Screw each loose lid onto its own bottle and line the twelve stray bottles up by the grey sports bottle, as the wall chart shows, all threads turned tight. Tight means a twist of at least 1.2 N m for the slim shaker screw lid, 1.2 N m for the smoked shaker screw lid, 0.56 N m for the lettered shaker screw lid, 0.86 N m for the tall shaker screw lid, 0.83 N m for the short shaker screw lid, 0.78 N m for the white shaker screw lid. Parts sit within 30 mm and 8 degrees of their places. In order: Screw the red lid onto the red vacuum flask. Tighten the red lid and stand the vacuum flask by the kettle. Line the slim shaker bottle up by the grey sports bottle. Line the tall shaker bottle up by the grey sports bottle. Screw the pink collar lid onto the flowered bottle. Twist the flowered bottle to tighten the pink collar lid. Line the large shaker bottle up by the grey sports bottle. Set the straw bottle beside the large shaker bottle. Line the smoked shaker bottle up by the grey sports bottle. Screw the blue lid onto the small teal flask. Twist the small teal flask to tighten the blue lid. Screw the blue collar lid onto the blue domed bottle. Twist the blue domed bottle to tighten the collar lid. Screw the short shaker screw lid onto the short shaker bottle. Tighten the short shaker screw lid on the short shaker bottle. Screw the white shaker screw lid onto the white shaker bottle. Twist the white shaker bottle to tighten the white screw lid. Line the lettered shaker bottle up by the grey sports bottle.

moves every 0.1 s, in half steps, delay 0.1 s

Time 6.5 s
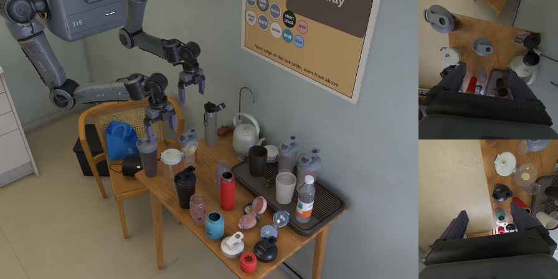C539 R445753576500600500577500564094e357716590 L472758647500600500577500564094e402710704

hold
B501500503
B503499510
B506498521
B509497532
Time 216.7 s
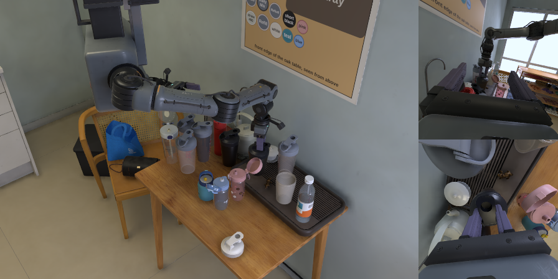C539 R547807621502600500467500406033e505716565 L471765669583482447446500416094e380731757

R493508495e502494500
R493494495e504484499
R495468495500494502500e507462493
R498440502502486500500e512438490
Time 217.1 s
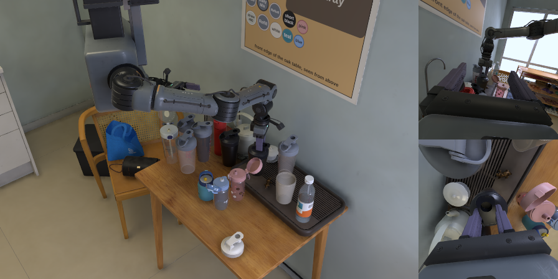C539 R545806620500600499467500405033e506712564 L471765669583482446446499416094e380731757

R485426503500466500500e509420484
R465422503500444500500e506402479
R449420502500424502500e500394482
R445418501498412502500e494406480
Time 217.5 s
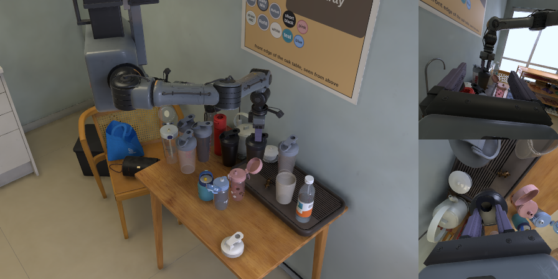C539 R540789621501600500500500400033e507691560 L471765669583482446446499416094e380731757

R447420502498406502500e490424480
R450422504500404502500e487432481
R453426503500404502500e485434485 L509500496502502500500
R454428503500404500500 L519498487504508503500
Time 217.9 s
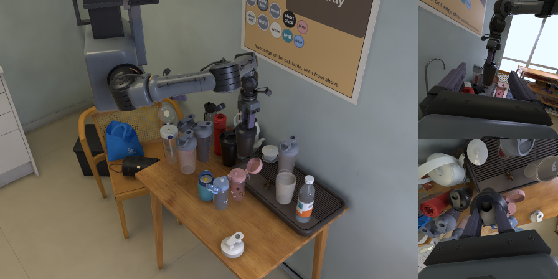C539 R529772621500600500566500425033e504675556 L471765669582482446445500416094e380731757

R454428503500404500500 L536494475505518505500
R454428505500406500500 L550490463507528507500
R454428505500406502500 L563488451509542508500
R453426503500406502500 L568488444509554508500
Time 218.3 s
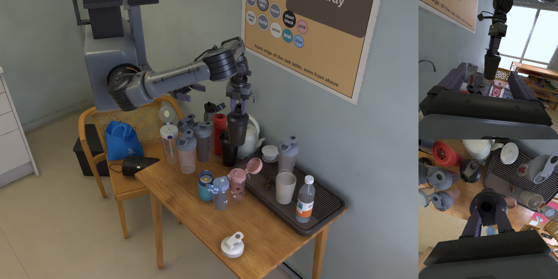C539 R518756622501600500599499488033e499662553 L480764662573488433432500427094e388732759

R450420504500404500500 L568484444507560505500e591522492
R448416504500406500500e460430494 L562482443501560504500e608532479
R448420504498420500500e447420498 L558480436496560501500
R453428503498436500500e449432498 L551478427490558498500
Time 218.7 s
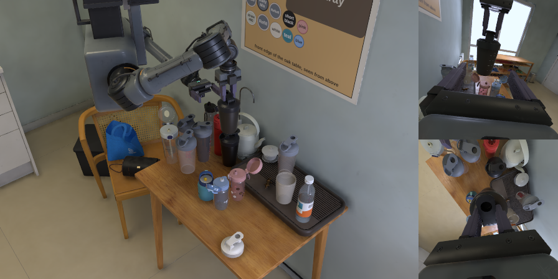C539 R508741622501600500587499550033e494651551 L493761652542492410409500458094e404736756

R467448502500456502500e466458495 L533476415486550497500
R479468502500476502500 L517476407486536497500
R489486502500490500500 L506482409492520498500
L502486417
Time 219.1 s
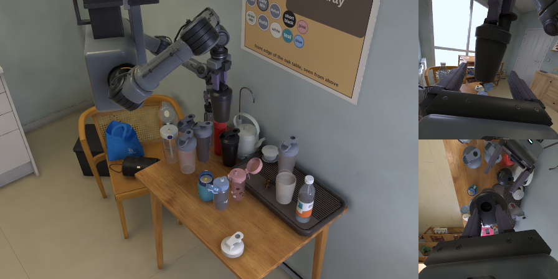C539 R500728622501600499563500577034e485640551 L502755631504482402400500496094e433746740

R500500500 L502488431
L501488445
L500492459
L499496473
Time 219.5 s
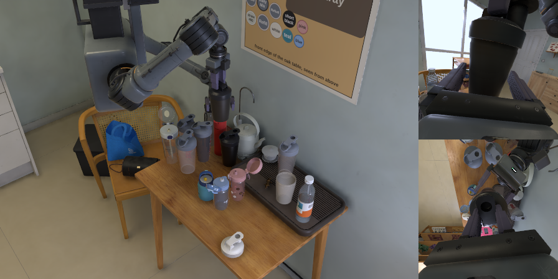C539 R500728622501600500563500578033e485640550 L502752617503482402400500497094e439749734

L500498488
hold
hold
L500500500500500500460
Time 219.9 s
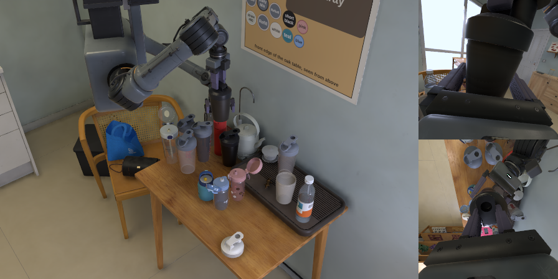C539 R500728622501600500563500578033e485640550 L502752614503482402400500497094e439750733

L500500500500500500460
L500500500500500500460
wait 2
R502500500500500500500 L498500500500500500460
R502500500500502500500 L498500500500500500490
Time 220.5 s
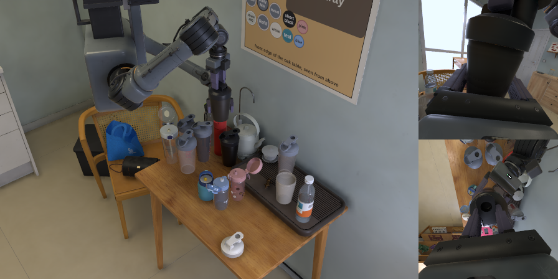C539 R500728622500600500563500578033e485641550 L502752614503482402400500497082e439750733

R502500500500518500500 L500500500500496498490
R502498502500540500500 L502500500500492498490
R504498503500566500500 L502500500500488498500
R505500503500586500500e501500504 L504500501500484498500
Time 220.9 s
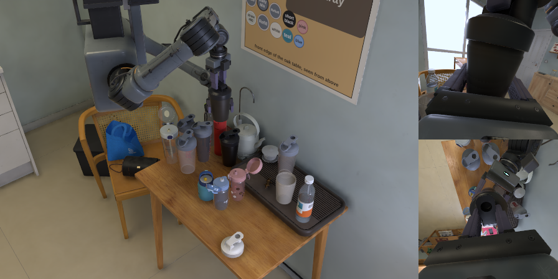C539 R500728623500600500578500563033e487642551 L502752614507482402400499493082e437751734

R506500501500594500500e495494505 L504500501500482498500
R506498501500596500500 L504500501500482498500
R506498501500598502500e501500504 L504500501501484496500
R504498499499598504500e495494503 L506500501501484496500
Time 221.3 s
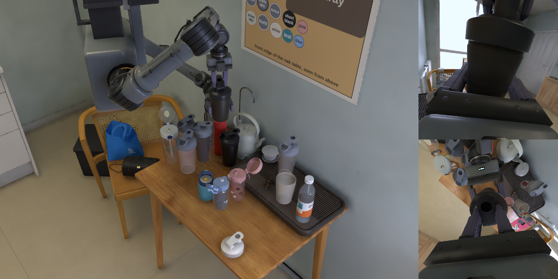C539 R502728623501600500600499496033e486642551 L503752614520482404402498480082e432753735

R502500498499596504500 L504500501501482496500
R502500498501596504500e502502498 L504500501501482496500
R502498498501598504500e497496495 L506498501501482496500
R503498496501598504500 L506498501501482496500
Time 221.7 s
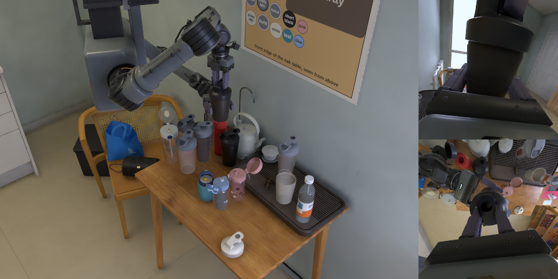C539 R503728622501600499571499430034e486641552 L504752615532483407405498468082e428755735

R501500496502598502500e506510491 L504500501501482496500
R501500496502596502500e496496491 L504498501501482496500
R499498496502596502500 L504498499500484498500
R499498496502598502500e504506491 L504498499498484498500
